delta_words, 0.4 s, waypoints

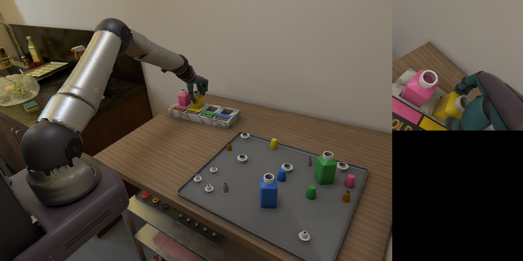R -55 545 1150, 3 100 2, 54 -3 84, 40, tips 15 17 124, 24 72 126, 7 72 126, -10 43 56, -22 42 51. Base. Camera 627, -6 53 85, 99 11 0

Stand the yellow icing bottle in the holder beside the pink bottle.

R right 11 up 33 near 16 cw 1 open 29t500487500i500516500m499517500r500499504l500499503 B500500500
